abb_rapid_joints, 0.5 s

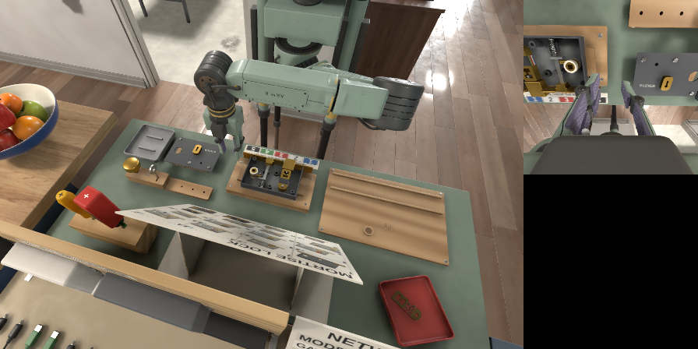R joints -50 111 66 133 59 93 92, 509 -119 92, 0 1 -100, 0 -100 -1, 35. Torso joints 605. Base. Camera 931 109 687, -51 -17 -84, -28 96 -2
MoveAbsJ [-50.4,110.6,65.7,132.5,58.8,93.3,92.5], vmax, fine, tool0;
g_MoveTo 35.4;
Set_torso [605.0];
Set_base [0.0,0.0,0.0];

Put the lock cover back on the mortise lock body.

MoveAbsJ [-28.3,110.0,70.3,125.8,62.3,93.6,78.0], vmax, fine, tool0;
Set_base [-0.1,0.1,0.0];
